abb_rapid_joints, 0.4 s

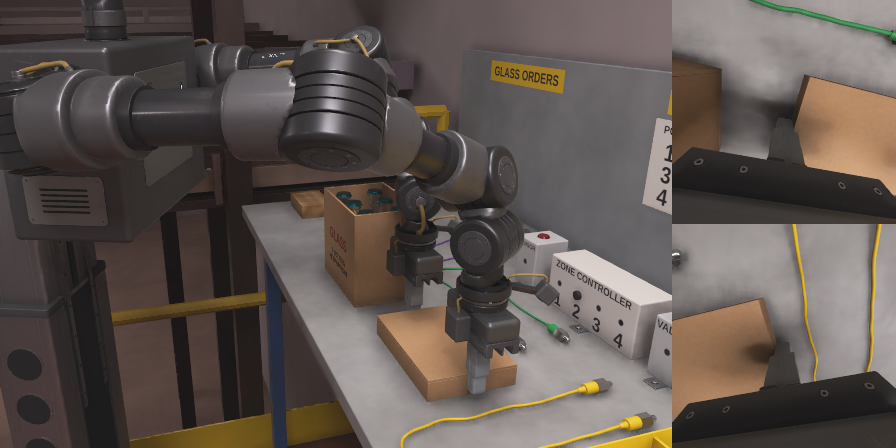R joints 98 17 -125 73 -60 16 -55, 618 -220 24, 0 0 -100, 38 -92 0, 0. L joints 99 -10 -124 74 -58 17 20, 537 -21 25, 0 1 -100, 39 -92 -1, 0. Torso joints 751. Base. Camera 499 -947 504, -9 94 -33, 100 10 0
T_ROB_R: MoveAbsJ [97.6,16.8,-125.0,72.6,-60.4,16.1,-54.8], vmax, fine, tool0;
T_ROB_R: g_MoveTo 0.0;
T_ROB_L: MoveAbsJ [98.8,-10.1,-123.6,74.3,-58.2,17.4,19.5], vmax, fine, tool0;
T_ROB_L: g_MoveTo 0.0;
Set_torso [750.7];
Set_base [0.0,0.0,0.0];

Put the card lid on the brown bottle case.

T_ROB_R: MoveAbsJ [98.0,16.7,-124.8,73.3,-60.6,16.1,-54.7], vmax, fine, tool0;
T_ROB_L: MoveAbsJ [99.1,-10.2,-123.3,74.3,-58.2,17.5,19.6], vmax, fine, tool0;
T_ROB_L: g_MoveTo 0.1;
